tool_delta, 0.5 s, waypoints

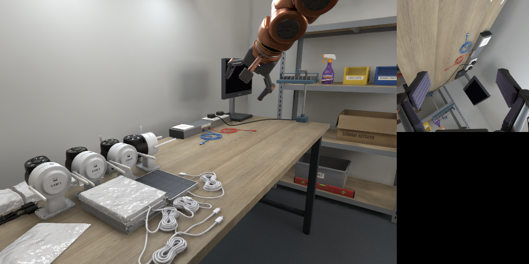R 125 53 675, -25 67 70, -81 -54 23, 96. Camera 1091, -1 26 97, 100 2 0

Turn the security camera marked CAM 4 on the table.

R561594661493559541500
